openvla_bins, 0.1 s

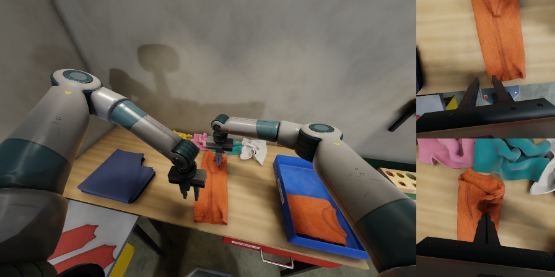R 57 133 777, 0 76 65, 99 11 -12, 2. L -72 243 586, 0 76 65, 99 10 -12, 38. Base. Camera 675, 0 -76 -65

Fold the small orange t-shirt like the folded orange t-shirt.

132 121 123 128 128 128 4 128 128 128 128 128 128 76 128 128 128
